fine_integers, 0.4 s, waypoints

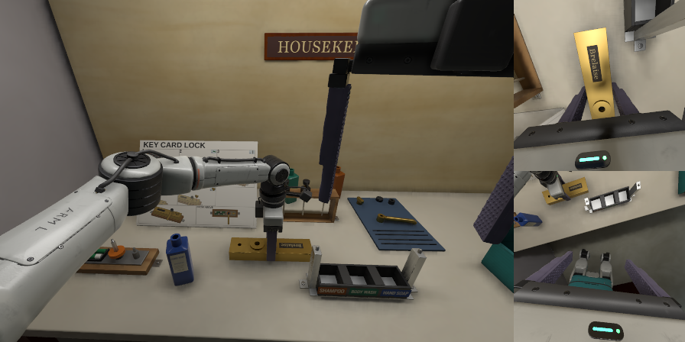R 373 -11 393, 0 0 -100, 0 -100 0, 128. L 598 206 24, 0 0 -100, -91 -41 0, 58. Base. Camera 153 39 520, 80 38 -45, 43 -90 0
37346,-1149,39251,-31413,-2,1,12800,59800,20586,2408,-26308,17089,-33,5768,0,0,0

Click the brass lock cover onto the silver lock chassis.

37322,-1122,39246,-31414,-3,3,12800,58760,26878,13986,-29334,11198,8,4853,18,-8,-1
